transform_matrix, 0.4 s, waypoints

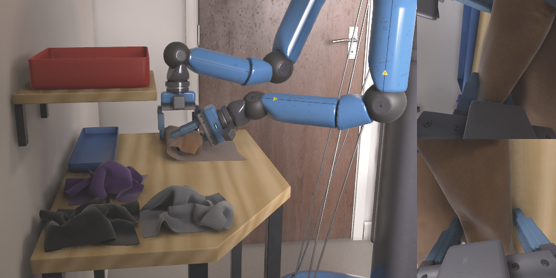R 532 -87 18, 0 9 -100, 100 0 0, 85. L 542 27 34, 91 -9 -41, -41 0 -91, 27. Base. Camera 638 1354 402, -13 -96 -27, -99 13 0
right matrix: 0.002 1.000 0.002 0.532 0.996 -0.002 0.085 -0.087 0.085 0.002 -0.996 0.018; gripper: 0.085
left matrix: -0.079 -0.409 0.909 0.542 -0.996 0.002 -0.085 0.027 0.033 -0.913 -0.407 0.034; gripper: 0.027
base: 0.000 0.000 0.000

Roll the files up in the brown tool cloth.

right matrix: 0.002 1.000 0.002 0.539 0.996 -0.003 0.085 -0.087 0.085 0.001 -0.996 0.019; gripper: 0.080
left matrix: -0.078 -0.409 0.909 0.542 -0.996 -0.001 -0.086 0.027 0.036 -0.913 -0.407 0.034; gripper: 0.023
